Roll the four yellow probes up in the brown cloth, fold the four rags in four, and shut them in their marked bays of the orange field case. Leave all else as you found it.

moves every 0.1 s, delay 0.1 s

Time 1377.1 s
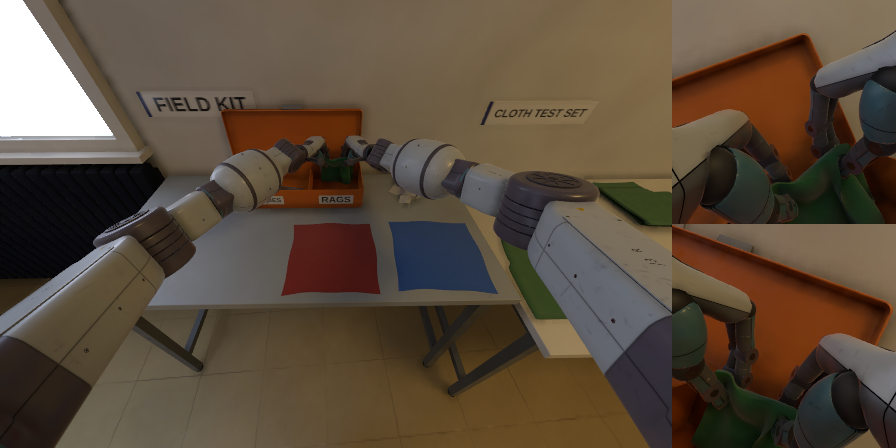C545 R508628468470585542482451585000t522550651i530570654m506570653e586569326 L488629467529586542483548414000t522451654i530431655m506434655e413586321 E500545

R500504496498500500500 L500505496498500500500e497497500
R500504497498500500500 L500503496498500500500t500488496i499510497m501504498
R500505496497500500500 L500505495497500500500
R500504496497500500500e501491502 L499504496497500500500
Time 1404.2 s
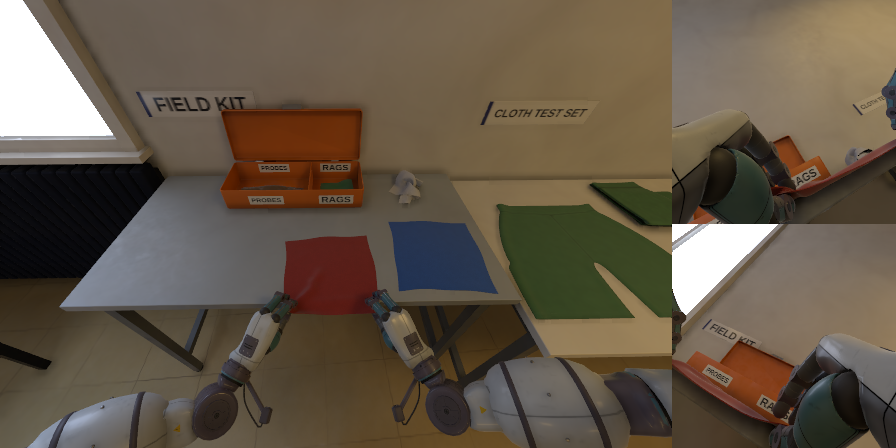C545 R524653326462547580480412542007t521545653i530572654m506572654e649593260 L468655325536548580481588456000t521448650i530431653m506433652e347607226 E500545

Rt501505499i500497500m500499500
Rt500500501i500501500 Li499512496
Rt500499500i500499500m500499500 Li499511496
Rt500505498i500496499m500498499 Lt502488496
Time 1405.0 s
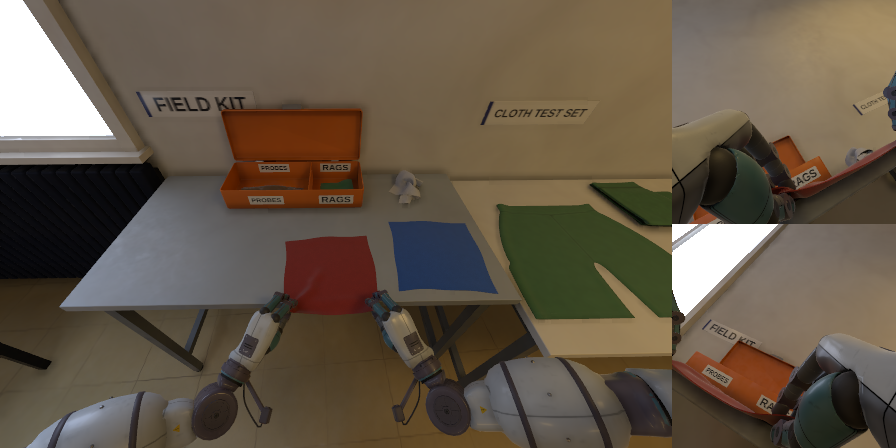C545 R524652326462547580480412542000t522549653i530571655m506569655e649593260 L468655325536548580481588456000t521447651i529430654m506434653e347607226 E500545

Rt500506499i500493499m500494499
Rt500507499i500492498m500494499
Rt501511497i500492497m500496498
Rt502521493i499486495m501494497
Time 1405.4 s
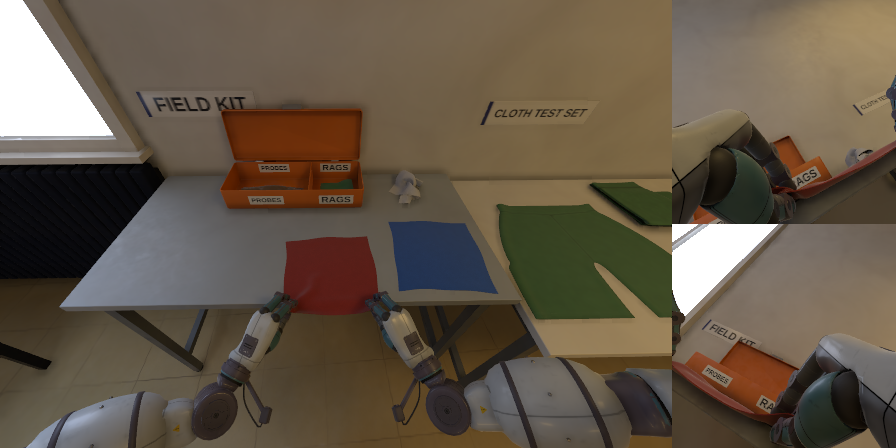C545 R524652326462547580480412542000t522549655i530567656m505564656e649593260 L468655325536548580481588456000t521448651i530431654m506434653e347607226 E500545

Rt503529489i499481493m501491495
Ri499481492
Rt502527489
hold
hold
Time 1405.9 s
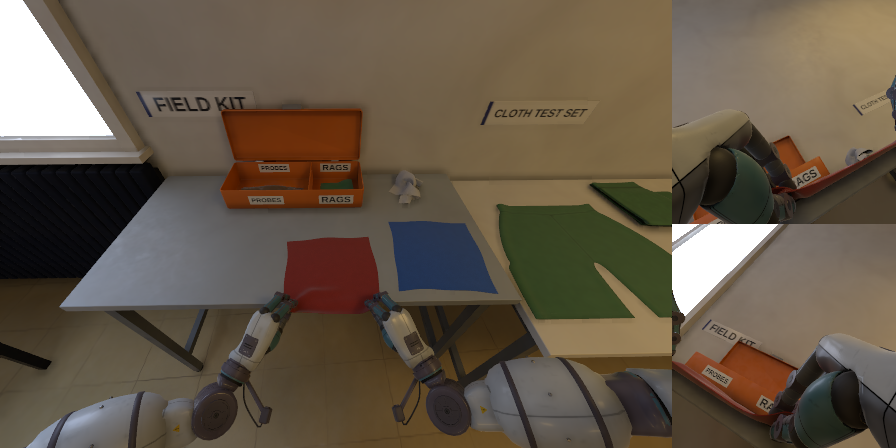C545 R524652326462547580480412542000t523551654i532566655m506564655e649593260 L468655325536548580481588456000t521448651i530431654m507434653e347607226 E500545

hold
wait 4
R500499501498500500500 L500499501499500500500
R500498501497500500500 L500497501497500500500
R500495503495500500500 L500493503495500501500
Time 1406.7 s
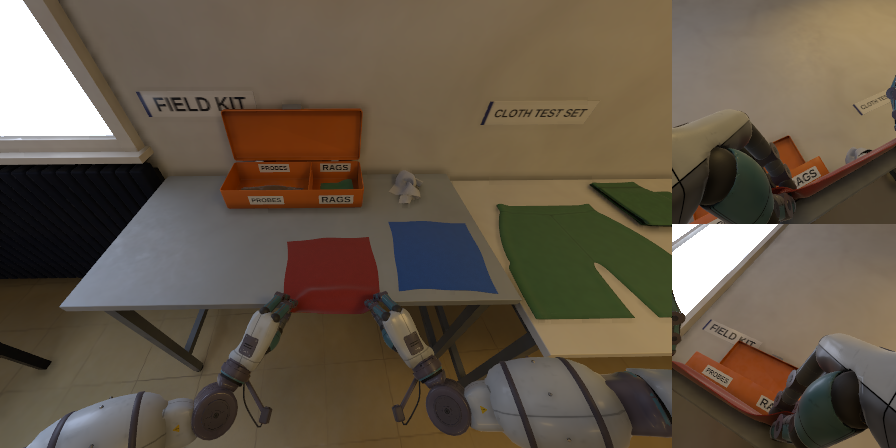C545 R524652326462548579479412543000t523551654i532566655m506564655e650593260 L468655325536548580481588456000t521448651i530431654m507434653e347607226 E500545

R500493504493500500500 L499491504493500501500m500504498
R499490506490500499500 L499488505490500501500
R499489507488500499500 L499488506489501500500t502486495i499512496m500503499
R500487508488500499500t501525490i497482493e506482503 L500486507488501500500t502489496i499510496
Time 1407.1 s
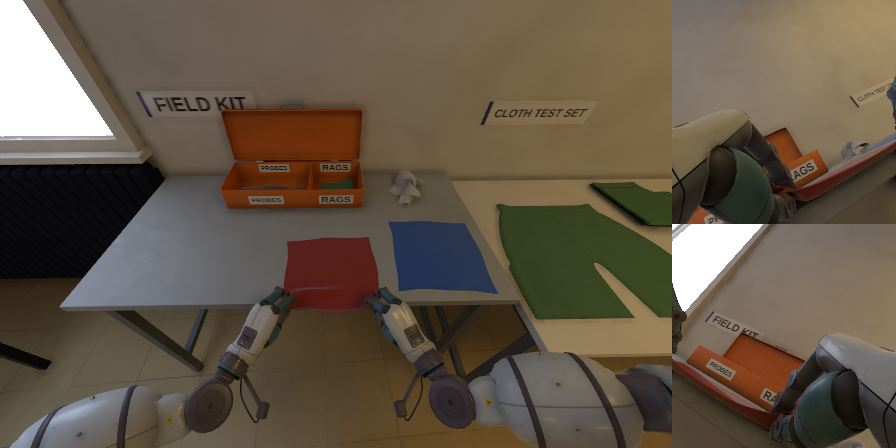C545 R524650327462555574479417551000t523551654i532566656m506563654e652589260 L467652326536556575480583447000t521448651i530431654m506435653e345603226 E500545

R500488508488500500500t501526489e506482504 L499487507488500500500t502486495i499512496
R500488509488500500500i497481492e505482504 L500487508488500501500t502488496i500510496
R499489510488500500500e504483505 L500489508488500501500t502489496m500502499
R499487511488500500500 L499487510488500500500t501492497i500508497
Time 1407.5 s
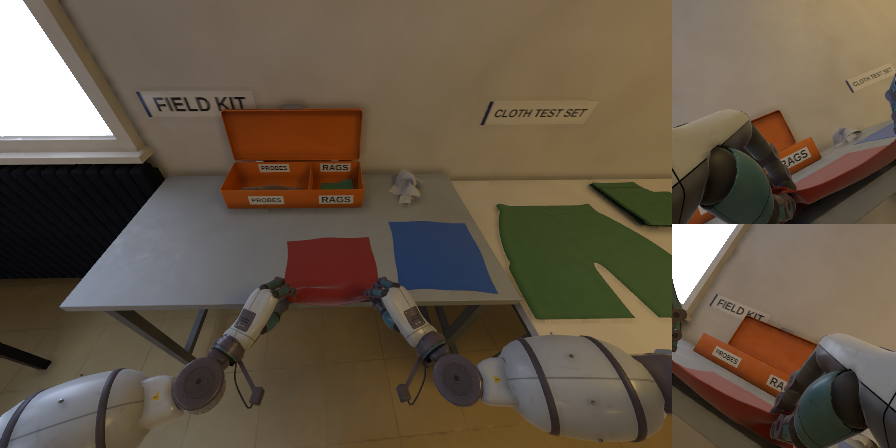C545 R524646330463567564478427565000t522552654i531566656m506563654e654582261 L467647329536568564479573434000t521448652i530431654m506435653e342597230 E500545

R499488512488500500500 L499489510488500500500t501490497i499509497
R499487512488500500500 L499488510488500500500t502487496i499511496m500503499
R500488512488500499500 L499489510488500500500t502485494i499512495
R500488512488500499500 L499489510488500500500t502483493i499514494m500505498e496481520
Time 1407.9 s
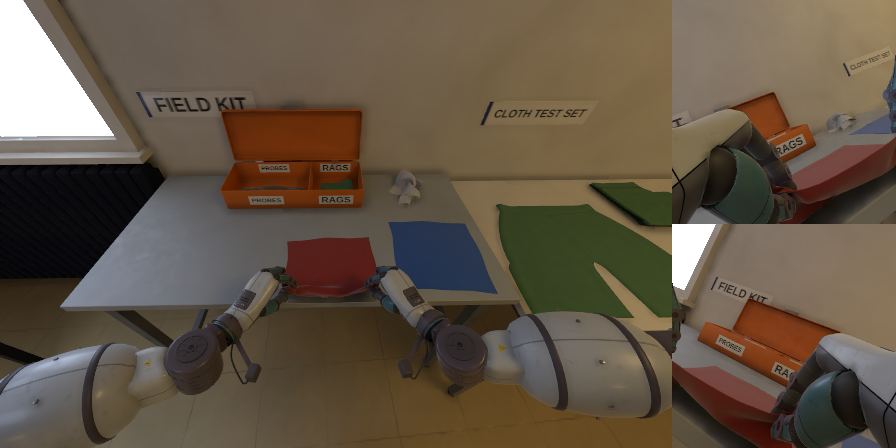C545 R523642335463577551478439576000t522552654i530567656m506563654e655575264 L467643333536578552480561423000t521448652i530431654m506435653e340592236 E500545

R499488513488500500500 L499490511488501500500t503482493i499515494
R499489514488500500500 L499490512488501500500
R499491515488500500500 L499492512488500500500
R499492515488501500500 L498493513488500500500
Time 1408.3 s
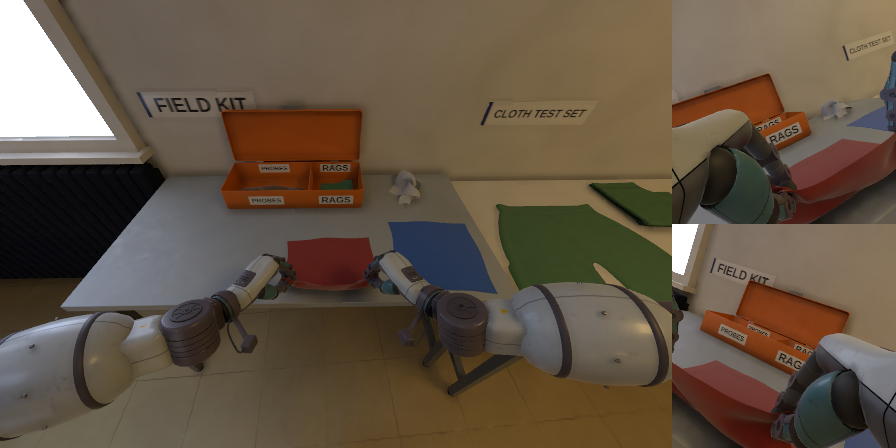C545 R523638339463585537478453585000t522552654i530567656m506563654e656568268 L467639337537585538479547414000t521448652i530431654m506435653e339585244 E500545

R499493516488501500500 L498494514488500500500m501505498
R499494517488500500500e495478518 L498495515488500501500
R499495518488500500500 L499496515487500501500
R499495518488500500500 L499496515487500500500t503481492
